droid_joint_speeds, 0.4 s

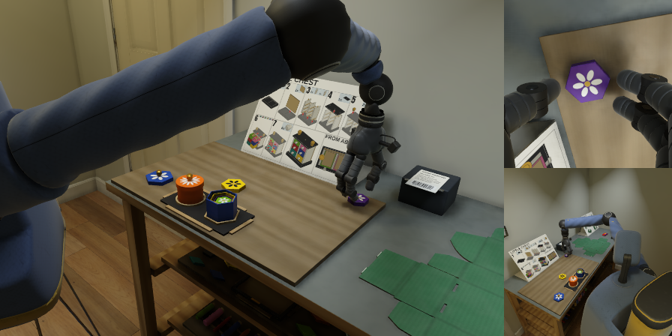R joints 117 18 -121 77 -74 30 -48, 910 -114 56, 0 1 -100, -97 -25 0, 56, tips 0 -40 177, 15 38 178, -15 38 178. Torso joints 429. Base. Camera 300 -876 545, 33 84 -42, 93 -36 2

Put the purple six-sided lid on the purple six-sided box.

[0.00, 0.00, -0.01, 0.00, 0.01, 0.01, 0.71, 0.63, 0.000, 0.000, 0.000, 0.000, 0.000, 0.000, 0.000, 0.000, 0.000, 0.001, 0.000, 0.000, 0.000]
